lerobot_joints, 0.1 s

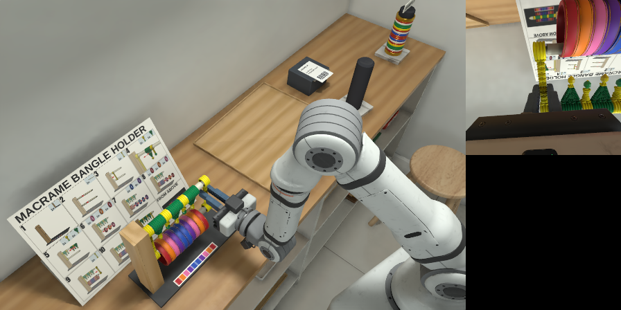R joints -40 41 137 25 -87 -1, 539 279 189, 96 26 -2, -26 96 1, 13. Torso joints 518. Base. Camera 15 547 1015, 54 -36 -76, -56 -83 0
{"j1.pos": -39.9, "j2.pos": 41.4, "j3.pos": 136.6, "j4.pos": 24.6, "j5.pos": -86.9, "j6.pos": -0.5, "grip.pos": 12, "t1.pos": 517.7, "forward.pos": 0.0, "left.pos": 0.0, "turn_left.pos": 0.0}

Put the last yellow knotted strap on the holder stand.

{"j1.pos": -40.3, "j2.pos": 41.5, "j3.pos": 136.5, "j4.pos": 25.0, "j5.pos": -86.9, "j6.pos": -0.6, "grip.pos": 0, "t1.pos": 517.7, "forward.pos": 0.0, "left.pos": 0.0, "turn_left.pos": 0.0}
